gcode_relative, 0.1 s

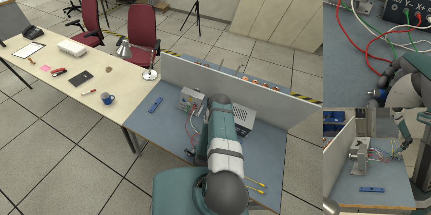R 369 -39 -1, 22 36 -91, 69 -71 -12, 15, tips 17 25 106, 18 68 107, 6 43 73. Base. Camera 13 173 1010, 59 -1 -81, -1 -100 0

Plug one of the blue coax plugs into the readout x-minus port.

G91 G1 X0.0 Y0.0 Z0.0 A0.0 B0.0 C0.0 S15.7
